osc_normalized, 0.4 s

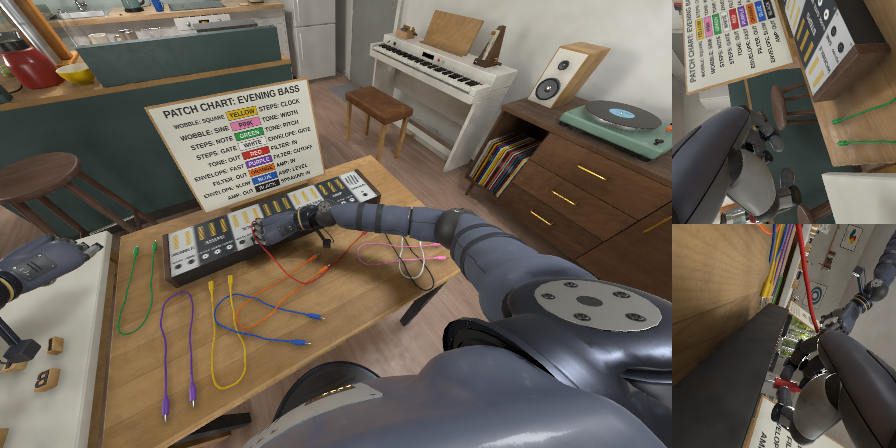R 583 29 77, 76 53 -37, -54 84 8, 0, tips 16 35 107, 20 56 108, 6 45 62, -10 43 55, -22 42 50. L 559 404 176, 66 38 -64, -50 87 0, 10, tips 18 -29 106, 18 -65 107, 6 -43 74, -10 -40 66, -22 -39 60. Base. Camera 120 -29 603, 58 -24 -78, -38 -93 0

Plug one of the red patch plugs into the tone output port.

[-0.002, -0.009, -0.023, 0.000, 0.000, 0.000, 0.99, 0.007, 0.039, -0.025, 0.008, -0.033, -0.025, 0.000, 0.000, 0.000, 0.000, 0.000, 0.000, 0.000, 0.000, 0.000, 0.000, 0.000, 0.000, 0.000, 0.000, 0.000, 0.78, 0.000, 0.000, 0.000, 0.000, 0.000, 0.000, 0.000, 0.000, 0.000, 0.000, 0.000, 0.000, 0.000, 0.000, 0.000, 0.000, 0.000, 0.000]
